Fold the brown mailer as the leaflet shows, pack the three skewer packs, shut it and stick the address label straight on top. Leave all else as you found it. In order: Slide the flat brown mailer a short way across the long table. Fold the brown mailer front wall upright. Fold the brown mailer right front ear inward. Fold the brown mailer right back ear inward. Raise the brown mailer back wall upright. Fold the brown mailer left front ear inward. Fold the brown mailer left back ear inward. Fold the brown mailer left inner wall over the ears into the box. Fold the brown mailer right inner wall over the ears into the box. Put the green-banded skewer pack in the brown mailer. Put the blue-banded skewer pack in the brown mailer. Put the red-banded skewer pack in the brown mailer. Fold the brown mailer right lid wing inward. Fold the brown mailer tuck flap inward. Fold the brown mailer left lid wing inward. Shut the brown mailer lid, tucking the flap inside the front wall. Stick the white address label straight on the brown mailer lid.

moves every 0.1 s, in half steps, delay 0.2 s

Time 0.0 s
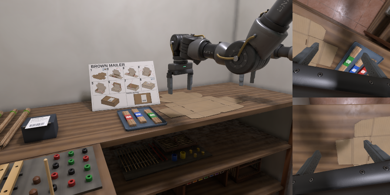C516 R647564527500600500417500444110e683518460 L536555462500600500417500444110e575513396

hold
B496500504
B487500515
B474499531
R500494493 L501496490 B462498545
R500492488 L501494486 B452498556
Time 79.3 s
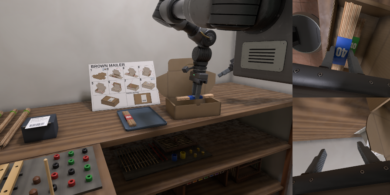C516 R610549532436557551437500422079e719499502 L559571483488599498482500598032e521471461

L499588503
L500570500
L500546500
L499522498
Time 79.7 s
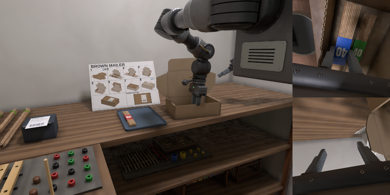C516 R610549532436558551437500422079e719499502 L559589483488599497482501598032e524484462

L499510498500500500511
hold
hold
hold
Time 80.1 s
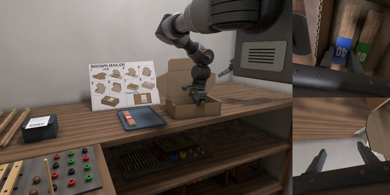C516 R610549532436557551437500422079e719499502 L559592483488599498482500598043e524487462

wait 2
L500452500e497456502
L497408499
L484386500501506502500
L465400495500514500500
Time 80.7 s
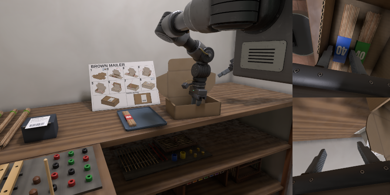C516 R610549533436558551437500422079e719499502 L559586484488599498482500598043e524485462

L431434492500532500500
L401468488500548500500
L385496488498556501500e414472455
L380504488498558501507e410478448
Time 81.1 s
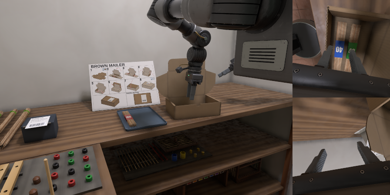C516 R610549532436557551437500422079e719499502 L547569482488599501502500600043e511467456

L384506486500558500500
L386506487500556500500e405506435
L385506488500556500500e405516428
L382508487500556500500e409524423
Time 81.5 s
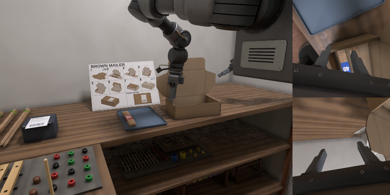C516 R610549532436557551437500422079e719499502 L524570480489599505541500591050e493465445

L382508487500558500500e416518419
L384508486500558500500e425522418
L385506485500558500500e436520421
L388506486501556502500e446518427
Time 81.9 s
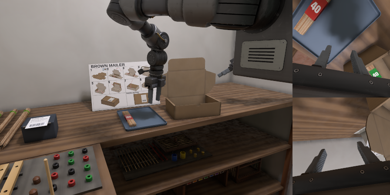C516 R610549532436557551437500422079e719499502 L500571477492599509573500569050e476469429

L395504489501552502500e460516438
L412504491500544500500e469518451
L436504493500532500500e482508469
L459500496500522500500e489502481
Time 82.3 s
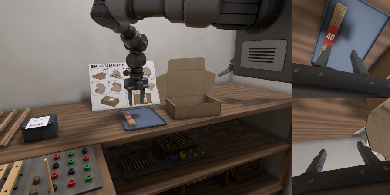C516 R610549532436557551437500422079e719499502 L481573475495599511591500542050e469472418

L482502497e495502491
L495500499
L500500500501500502500
hold
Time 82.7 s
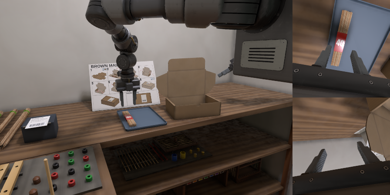C516 R610549532436557551437500422079e719499502 L474573474497599511595500530050e466473414

hold
L518530515502500492497
L532558528504500486500
L529572522503500489500
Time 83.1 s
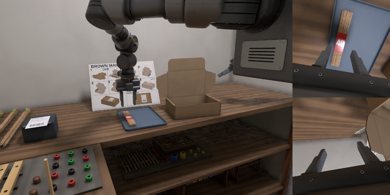C516 R610549532436557551437500422079e719499502 L475574475498599512595499530047e466475414

L514562513
L504546502502500499500
L500528500
hold
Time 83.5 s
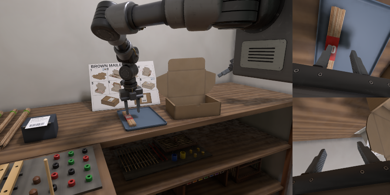C516 R610549532436558551437500422079e719499502 L478587478503599513595493530047e468484418

L503504501
L508504502
L516504504
L522504506
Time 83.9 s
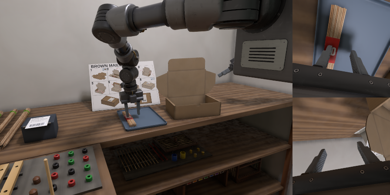C516 R610549532436557551437500422079e719499502 L479588478502599514595494530047e468484418

L522504506
L522504506
L519502505
L513494502
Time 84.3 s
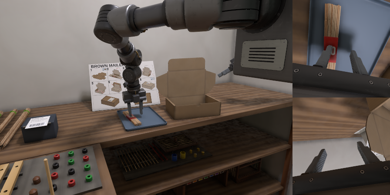C516 R610549532436557551437500422079e719499502 L483588479502599514595494530047e469485420

L501486497
L478486485499500505500
L462496474495500512500e494486494
L468508477497500511500e497492499
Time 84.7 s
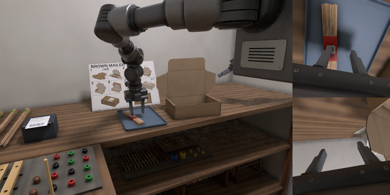C516 R610549532436557551437500422079e719499502 L483586479501599513595495530047e469483420

L485512490499500505500e500502500
L497520499e503514505
L500524500e505514509
L500518500e503512505
